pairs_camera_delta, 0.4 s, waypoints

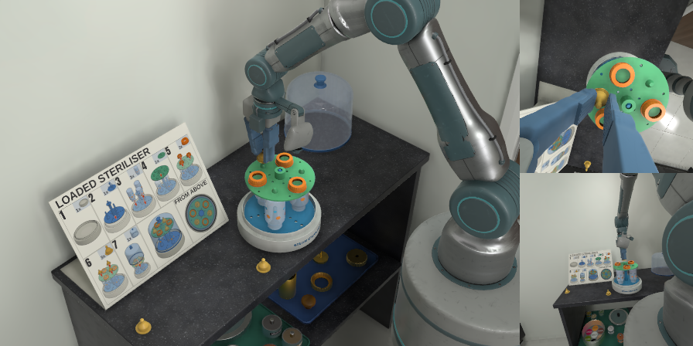R 18 -43 1703, 1 76 66, 74 44 -51, 17. Base. Camera 2101, -1 -76 -65

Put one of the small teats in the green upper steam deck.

position x=-1 y=+14 z=+11 rotation rx=+0.0 ry=+0.4 rz=+0.3 grip=-4 | base forward=+0 left=+0 turn_left=+0.0
